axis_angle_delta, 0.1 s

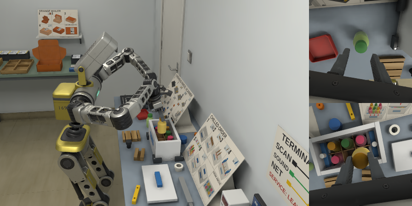R 482 -125 240, 34 5 -94, 16 -99 0, 31. L 414 183 144, 0 0 -100, -10 -99 0, 46. Base. Camera 426 -1557 1019, 1 90 -44, 100 0 3

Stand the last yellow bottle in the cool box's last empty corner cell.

right position: -0.1 -0.1 -1.7; rotation: 0.72 0.70 0.02 0.5; gripper: 0.0
left position: 0.0 -0.1 -1.7; rotation: -0.04 0.01 1.00 0.5
